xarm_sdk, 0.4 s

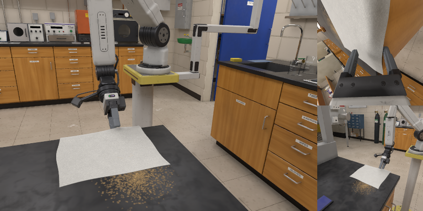R 349 -208 913, 70 0 -71, -71 0 -70, 52. Camera 937 -325 1194, -87 37 -34, 38 92 4
arm.set_servo_cartesian([349.0, -207.7, 913.1, -135.2, 0.0, -90.1])
arm.set_gripper_position(649)

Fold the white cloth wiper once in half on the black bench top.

arm.set_servo_cartesian([350.9, -207.8, 926.6, -134.2, 0.0, -89.9])
